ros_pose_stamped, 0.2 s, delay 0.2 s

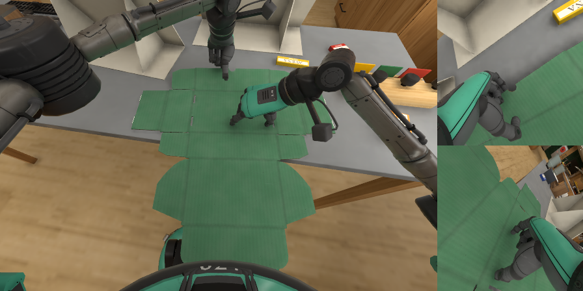R 454 -86 16, 22 0 -98, 3 100 0, 56, tips 14 -2 124, 15 95 126, 6 44 74, -10 41 66, -21 39 60. L 634 -23 23, -36 0 -93, -93 2 36, 36, tips 15 -11 112, 15 -80 114, 6 -44 74, -10 -40 66, -21 -39 60. Base. Head 0 47. Camera 188 0 392, 46 0 -89, 0 -100 0
right_pose: {position: {x: 0.4537, y: -0.0861, z: 0.0163}, orientation: {x: 0.013, y: 0.994, z: 0.000, w: 0.109}}
right_gripper: {position: 0.0563}
right_thumb: {thumb_x: 0.0145, thumb_y: -0.0018, thumb_z: 0.1244}
right_index: {index_x: 0.0148, index_y: 0.0952, index_z: 0.1257}
right_middle: {middle_x: 0.0064, middle_y: 0.0437, middle_z: 0.0742}
right_ring: {ring_x: -0.0098, ring_y: 0.0406, ring_z: 0.0661}
right_little: {little_x: -0.0211, little_y: 0.0387, little_z: 0.0598}
left_pose: {position: {x: 0.6343, y: -0.0230, z: 0.0230}, orientation: {x: 0.687, y: -0.703, z: -0.130, w: 0.130}}
left_gripper: {position: 0.0359}
left_thumb: {thumb_x: 0.0151, thumb_y: -0.0112, thumb_z: 0.1122}
left_index: {index_x: 0.0153, index_y: -0.0803, index_z: 0.1139}
left_middle: {middle_x: 0.0061, middle_y: -0.0439, middle_z: 0.0739}
left_ring: {ring_x: -0.0101, ring_y: -0.0401, ring_z: 0.0663}
left_little: {little_x: -0.0211, little_y: -0.0390, little_z: 0.0597}
base: {forward: 0.0000, left: 0.0000, turn_left: 0.000}
head: {pan: 0.001, tilt: 0.819}

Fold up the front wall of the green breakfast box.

right_pose: {position: {x: 0.4551, y: -0.0863, z: 0.0017}, orientation: {x: 0.016, y: 0.995, z: -0.001, w: 0.103}}
right_gripper: {position: 0.0413}
right_thumb: {thumb_x: 0.0204, thumb_y: 0.0171, thumb_z: 0.1253}
right_index: {index_x: 0.0155, index_y: 0.0866, index_z: 0.1270}
right_middle: {middle_x: 0.0064, middle_y: 0.0437, middle_z: 0.0743}
right_ring: {ring_x: -0.0099, ring_y: 0.0407, ring_z: 0.0654}
right_little: {little_x: -0.0212, little_y: 0.0392, little_z: 0.0594}
left_pose: {position: {x: 0.5957, y: -0.0146, z: 0.0517}, orientation: {x: 0.688, y: -0.703, z: -0.127, w: 0.127}}
left_gripper: {position: 0.0366}
left_thumb: {thumb_x: 0.0148, thumb_y: -0.0109, thumb_z: 0.1121}
left_index: {index_x: 0.0153, index_y: -0.0813, index_z: 0.1139}
left_middle: {middle_x: 0.0061, middle_y: -0.0435, middle_z: 0.0741}
left_ring: {ring_x: -0.0101, ring_y: -0.0400, ring_z: 0.0664}
left_little: {little_x: -0.0208, little_y: -0.0390, little_z: 0.0598}
base: {forward: 0.0002, left: 0.0001, turn_left: 0.000}
head: {pan: 0.003, tilt: 0.818}
